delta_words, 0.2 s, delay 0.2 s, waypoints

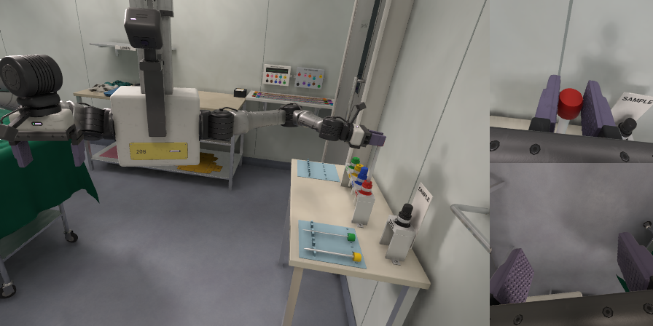R -395 280 549, 0 100 0, -98 0 -19, 94. L 504 319 939, 98 8 -16, -16 -1 -99, 26. Base. Camera 1464, 3 43 90, 100 -7 0

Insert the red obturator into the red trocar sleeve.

R right 0 L down 65 tipleft 1 close 26 B499500500
